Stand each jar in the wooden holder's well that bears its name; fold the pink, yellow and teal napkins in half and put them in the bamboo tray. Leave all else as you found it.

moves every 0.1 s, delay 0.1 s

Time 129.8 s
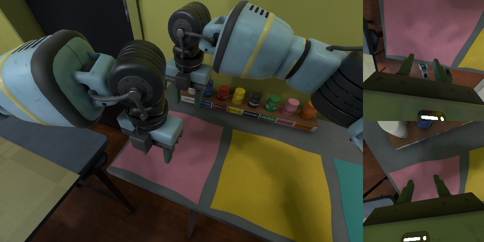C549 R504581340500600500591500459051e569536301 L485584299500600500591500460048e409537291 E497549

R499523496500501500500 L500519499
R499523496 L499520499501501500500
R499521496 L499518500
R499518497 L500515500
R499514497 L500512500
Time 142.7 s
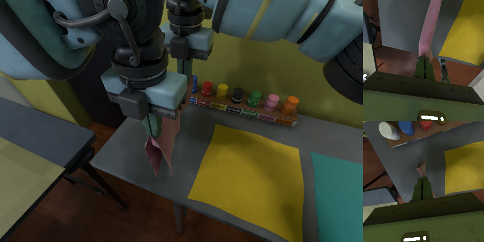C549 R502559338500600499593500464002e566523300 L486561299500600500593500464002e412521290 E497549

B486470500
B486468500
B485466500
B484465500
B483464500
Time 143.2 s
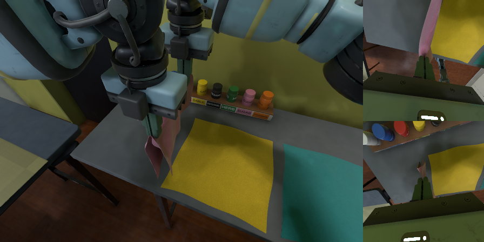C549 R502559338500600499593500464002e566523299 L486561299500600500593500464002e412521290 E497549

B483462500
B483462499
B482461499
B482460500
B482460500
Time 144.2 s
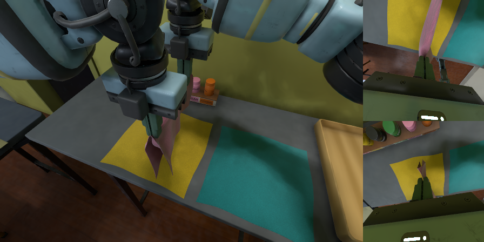C549 R502559338500600499593500464002e566523300 L486561299500600500593500464002e411521290 E497549

B483462500
B484463500
B484465500
B484466500
B485468500
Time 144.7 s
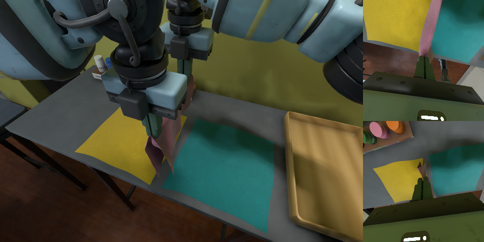C549 R502559338500600499593500464002e566523299 L486561299500600500593500464002e412520290 E497549

B486469499
B487471499
L500500500 B488473500
B489475500
B490478500
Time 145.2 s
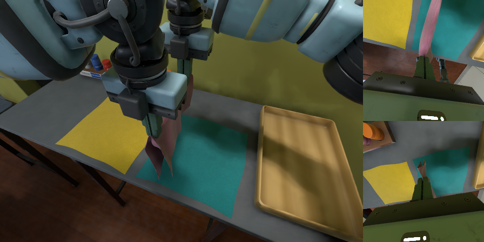C549 R502559338500600499593500464002e566523300 L486561299500600500593500464002e412520290 E497549

B491480500
B492483500
B493485500
B494488500
B496491500
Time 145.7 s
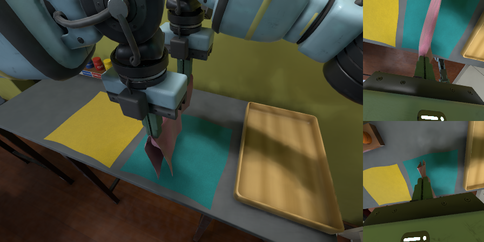C549 R502559338500600499593500464002e566523300 L486561299500600500593500464002e412520290 E497549

B497494500
B498496500
hold
B499496500
B499491500
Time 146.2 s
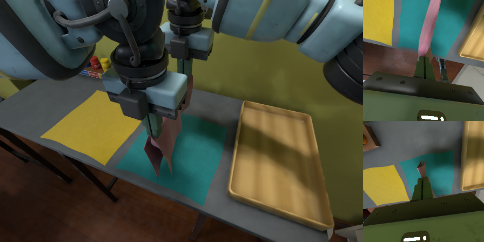C549 R502559338500600499593500464002e566523300 L486561299500600500593500464002e412520290 E497549

B498485500
B496480500
B495476500
B495472500
B494469499
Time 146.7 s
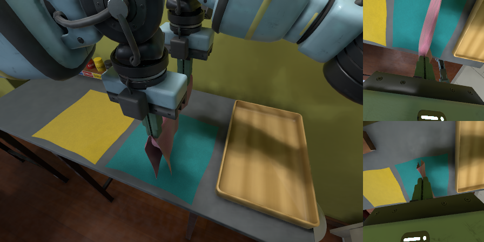C549 R502559338500600499593500464002e566523300 L486561299500600500593500464002e412520290 E497549

B494466499
B493464500
B493463500
B493463500
B494464500
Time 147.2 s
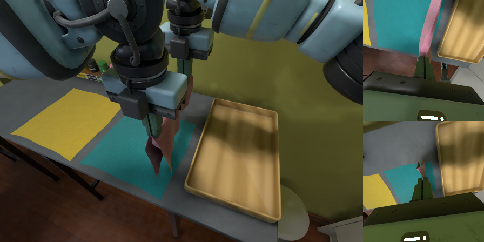C549 R502559338500600499593500464002e566523300 L486561299500600500593500464002e412520290 E497549

B494466500
B494468500
B494470500
B495474500
B496478499
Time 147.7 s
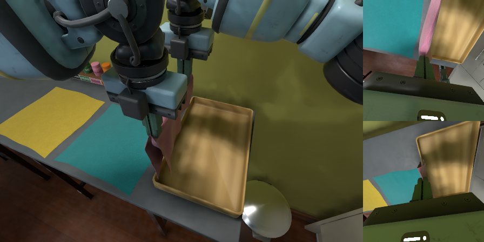C549 R502559338500600499593500464002e566523300 L486561299500600500593500464002e412520290 E497549

B497482499
B498487500
B499493501
hold
hold
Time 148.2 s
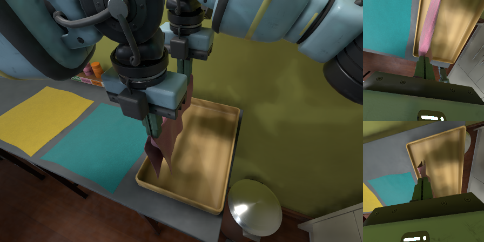C549 R501559338500600499593500464002e565523300 L486561299500600500593500464002e411520290 E497549

hold
hold
hold
R500500500 L500500500
hold
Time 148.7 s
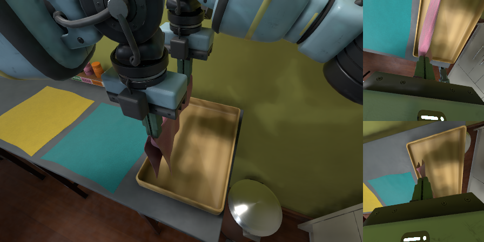C549 R502559338500600499593500464002e566523300 L486561299500600500593500464002e412520290 E497549

hold
hold
hold
hold
hold
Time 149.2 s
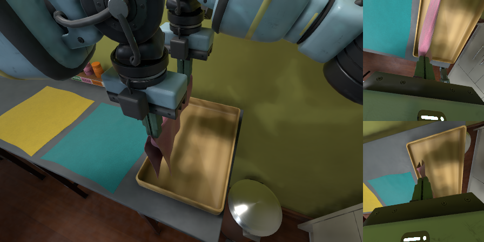C549 R502559338500600499593500464002e566523300 L486561299500600500593500464002e412520290 E497549

hold
hold
hold
hold
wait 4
R505500499 L505500499
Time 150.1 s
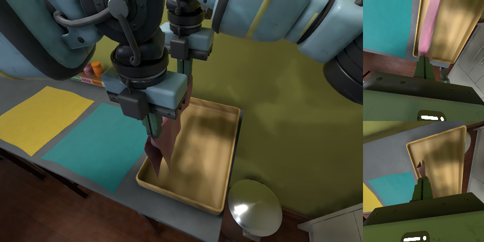C549 R502559338500600499593500464002e566523300 L486561299500600500593500464002e412520290 E497549

R509500498 L509500498
R513501497 L513501497
R514501497 L514501497
R514501497 L515501496
R514500497 L515500497
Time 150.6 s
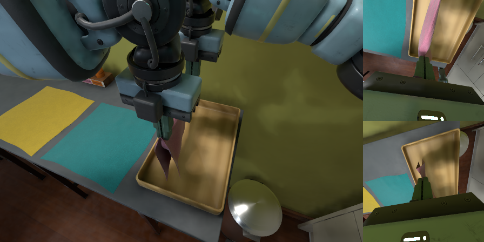C549 R507559337500600500593500464002e571523299 L492561298500600500593500464002e417520291 E497549

R514500497e515496497 L515500497
R514501497500499500500e515490496 L515501497
R514501497 L515501496500499500500
R514500497 L515500496
R514500497 L514500497
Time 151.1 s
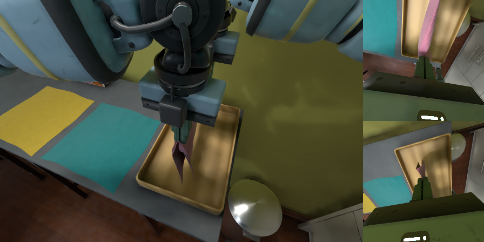C549 R515560335500600500594500465002e580521298 L500562296500600500594500465002e424520293 E497549

R515500497 L514501497
R515501497 L514501497
R514501496 L515501497
R513502496 L515502497
R513503497 L513503496
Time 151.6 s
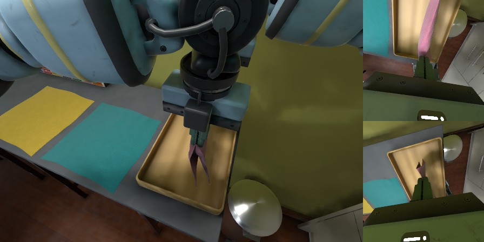C549 R522560333500600500594500465002e587522296 L508562295500600500594500465002e432519293 E497549

R512506497 L512506496
R511508496501500500500 L511508497
R508510497 L508510497
R505510499 L504511498
R498511501 L499511500500500499500
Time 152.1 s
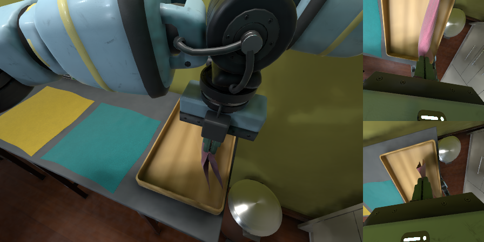C549 R528564331500600500593500465002e594524294 L514566293500600500594500465002e438521294 E497549

R494512502 L494511502
R491511503499500499500 L491510504500500499500
R490509504499500498500 L490510504499500498500
R489508504499499497500 L489508504499500498500e484505500
R490507504 L489507504499499498500e483502499
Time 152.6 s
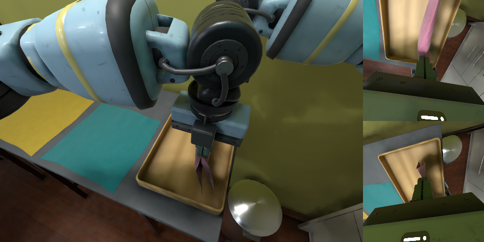C549 R524570333502600499593498465002e591527296 L510572294502600499593498465002e434525294 E497549

R491506504500500498500 L491505503499500498500e487504500
R494504503e490498503 L494504503500500498500
R497503501499500499500e495497501 Le496504500
L500499501
L500503499
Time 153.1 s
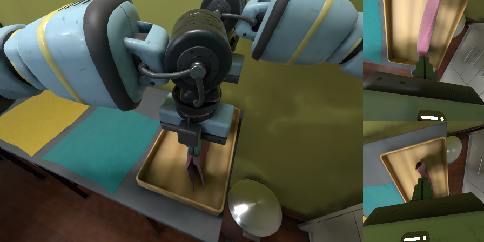C549 R521572334505600498594495465002e585526297 L507574296505600499594495465002e428526294 E497549

hold
hold
hold
hold
hold
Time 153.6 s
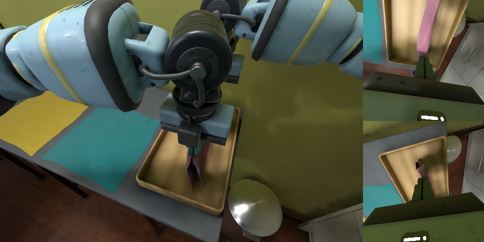C549 R521572334505600498594495465002e585527297 L507574296505600499594495465002e428527294 E497549

hold
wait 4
R503497499501500501500 L502497499500500501500
R505493498 L505493497500500502500
R507491497501500502500 L507491496500500503500
R508491497501500503500 L507491497501500503500
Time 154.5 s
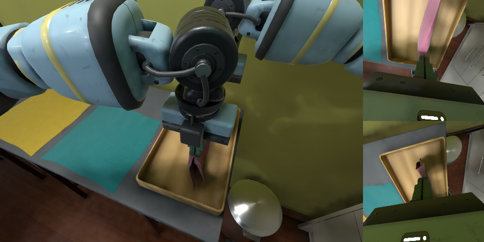C549 R522570334504600499594496465002e587526297 L508572295504600499594496465002e430525294 E497549

R509493497 L508493497
R510495496501500501500 L509496496500500501500
R510498495 L510498495500500501500
R511499495 L511499495
R512501496 L512501495
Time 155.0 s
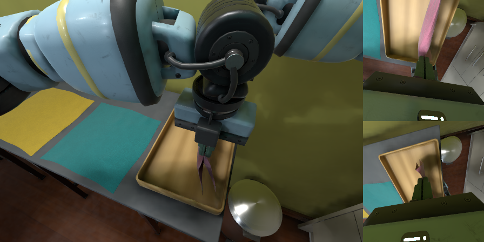C549 R527567332501600501594500465002e593525294 L512569293500600500594500465002e436522294 E497549

R511502496 L511502496
R507505497499500499500 L507504497499500499500
R503507499 L502507499499500498500
R498509501499500498500 L497509501499500497500
R495510502499500497500 L495510502499500497500
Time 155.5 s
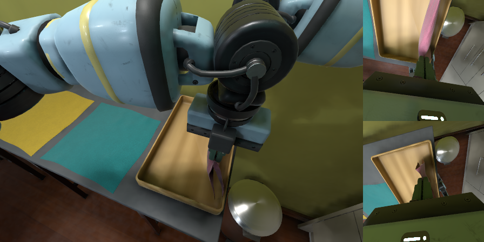C549 R531569330501600500594499465002e597527293 L516571291501600499594498465002e440524294 E497549

R493509503499500496500 L493510503499500497500
R491508503499500496500 L492509503499500497500
R491508504499500497500 L491508503499499497500
R491509504499500497500 L491507503499500497500
R491508504499500497500 L491508504499500497500
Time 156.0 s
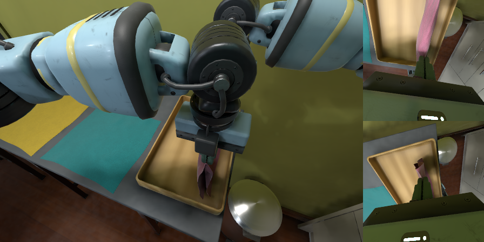C549 R527574331507600498593492465002e591528296 L513576293507600497593493465002e433528295 E497549

R491508503499500497500 L491508504498500497500
R491508503 L491508503498500497500
R492508504500500498500 L491508504499500497500
R491508504499500497500 L492508504499500497500
R491509504499500497500 L491508503499500497500
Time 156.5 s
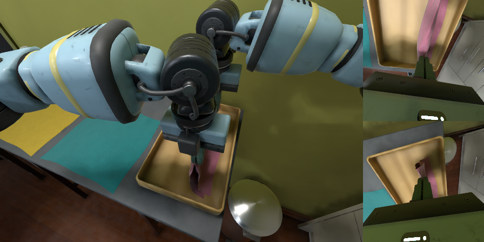C549 R523578333512599496593488465002e583529298 L508580295512599495593487465002e425533294 E497549

R491509503499499497500 L491508503499500498500e487505498
R492508503499499497500 L492508504499500498500e486504497
R492508503499500497500 L492508504499500497500
R491508504499500497500 L491509503499500497500
R491510503499500497500 L491510503499500497500
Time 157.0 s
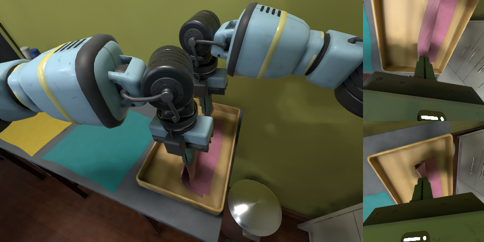C549 R518583336517598494592482466002e575531300 L503585297517598493592482465002e418537293 E497549

R492508504500500497500 L491508504499500497500
R492508503500500498500 L492508503
R492509503499500498500 L492509503499500498500
R492509503499500498500 L492509503499500498500
R492510503499500498500 L492509503499500498500
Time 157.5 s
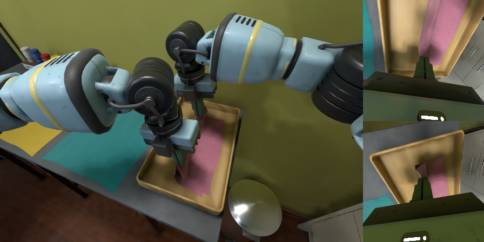C549 R513588337522597492591477466002e567534301 L499590299522597492591477466002e411542291 E497549

R492509504 L492509503499500498500
R492508503500500499500 L492508503
R492507503 L492507503
R494506502 L494505503
R497503501 L497503502
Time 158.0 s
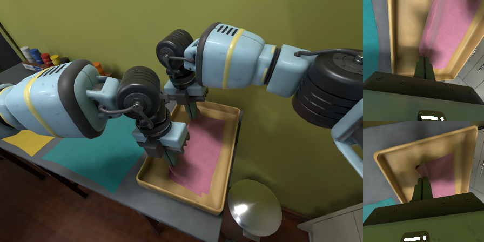C549 R509592339524597491590474466002e560536301 L494595300524597490590474466002e406545289 E497549

hold
hold
R498500502500500500510 L498500501501500500510
R496501503 L496501502
L497501502
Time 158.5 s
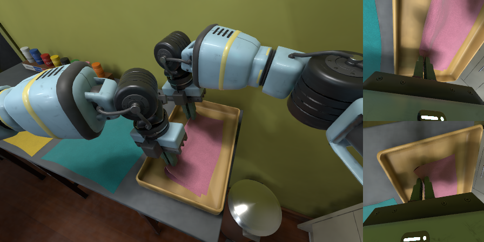C549 R508593340524597491590474466012e558537301 L493595301524597491590475466011e405546289 E497549

hold
R500500500
hold
hold
R495498501 L496498501
R492496502499500501503 L492496503500499500503
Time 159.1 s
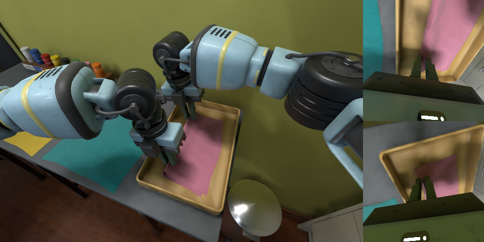C549 R507594340524597491590474466012e557537301 L493596301524597491590474466012e405546289 E497549

R492489503500500502500 L491490503500499501500
R494483503501500502506 L494484502501500502503
R496480501501500503500 L497480501501500503500
R497480500501500504509 L497479499501501504509
R498479498502501506500 L495479498502501506500
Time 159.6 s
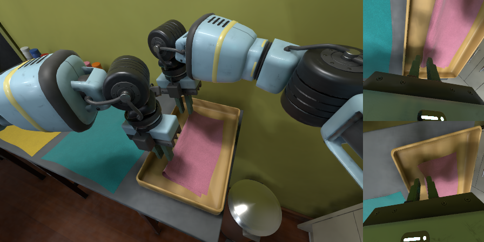C549 R504587341521597492591477466018e555534301 L489589302522597492591477466018e403542288 E497549

R498479495503502507509 L494480495503502507510
R498479494503502507500 L494480494503502508500e505477502
R497480494503502507509 L494480493503502508508e507478502
R497481494503503507500 L494480493503502507500e507480501
R498482495502503507505 L494482494502502506505
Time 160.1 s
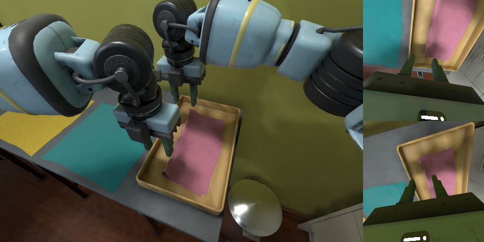C549 R502576339509600496592490463045e563529300 L486578300509600497592490463045e406531289 E497549

R498485496502502506500 L495486495502502506500
R499490497501501504500 L497490497502502505500
R499494498
R500499499500500501500 L499498500
hold
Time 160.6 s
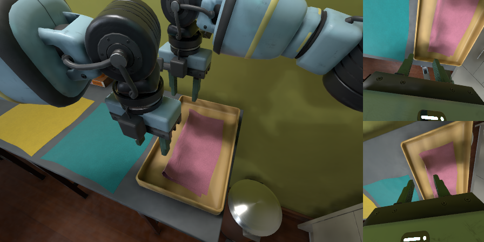C549 R502569337500600499591500459050e568526300 L484571298500600500591500459050e408525290 E497549

hold
R500500500
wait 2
B501503500
B502509500
B503515500
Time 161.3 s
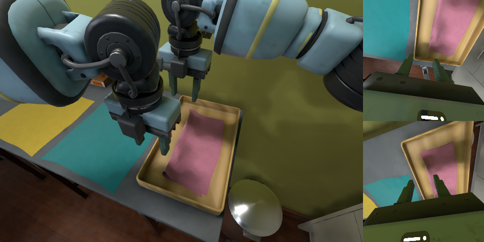C549 R501569336500600499591500460050e569526300 L484571298500600500591500460050e408525289 E497549

B504520501
B505525501
B506529501
B506532501
B507534501
